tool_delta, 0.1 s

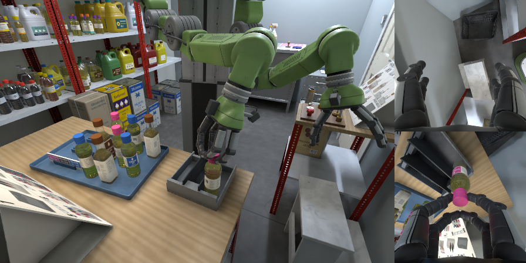R 26 302 390, -35 93 -14, 37 0 -93, 21, tips 18 -18 146, 18 19 146, -18 5 141, -18 -6 141. L 399 300 444, 19 91 -38, -68 40 61, 126, tips 18 74 147, 18 -74 147, -18 -74 147, -18 74 147. Base. Camera 472, 0 52 86, 100 1 0

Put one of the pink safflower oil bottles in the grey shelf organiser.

R503501505500500500485t500525488i500466482m500482490r500518490 L500500500 B500500500
